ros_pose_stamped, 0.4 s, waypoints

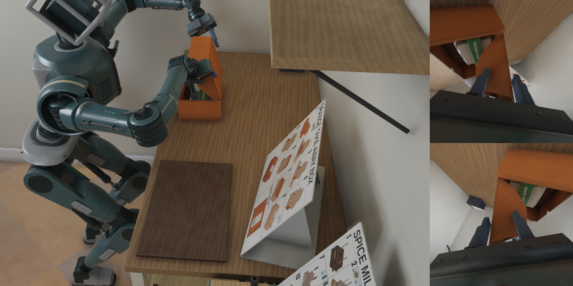R 467 30 177, 42 67 -61, -85 6 -52, 47. L 485 254 180, 34 -72 -60, 84 -5 54, 47. Base. Camera 423 -1293 968, 4 77 -63, 100 -5 1
right_pose: {position: {x: 0.4672, y: 0.0297, z: 0.1773}, orientation: {x: -0.683, y: 0.583, z: 0.066, w: 0.436}}
right_gripper: {position: 0.0465}
left_pose: {position: {x: 0.4854, y: 0.2543, z: 0.1802}, orientation: {x: 0.721, y: 0.531, z: -0.087, w: 0.436}}
left_gripper: {position: 0.0470}
base: {forward: 0.0000, left: 0.0000, turn_left: 0.000}

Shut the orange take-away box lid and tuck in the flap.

right_pose: {position: {x: 0.4431, y: 0.0304, z: 0.1437}, orientation: {x: -0.688, y: 0.548, z: 0.009, w: 0.475}}
right_gripper: {position: 0.0415}
left_pose: {position: {x: 0.4609, y: 0.2561, z: 0.1465}, orientation: {x: 0.723, y: 0.494, z: -0.035, w: 0.481}}
left_gripper: {position: 0.0420}
base: {forward: -0.0005, left: 0.0002, turn_left: 0.000}
